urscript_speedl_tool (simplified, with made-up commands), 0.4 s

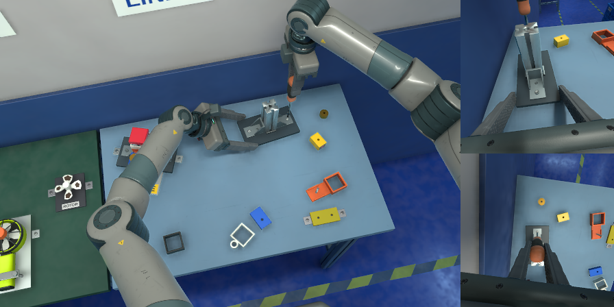R 142 934 642, 0 100 0, 18 0 -98, 27. L 18 1105 599, 70 67 24, 33 0 -95, 94. Base. Camera 1123, -3 90 43, 100 3 0

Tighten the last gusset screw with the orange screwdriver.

right: speedl(in_tool([-0.003, -0.002, -0.005, -0.01, 0.00, -1.90]), a=5)
right: rq_move(222)
left: speedl(in_tool([0.000, 0.000, 0.000, 0.00, 0.00, 0.00]), a=5)
left: rq_move(80)
set_base([0.000, 0.000, 0.000])
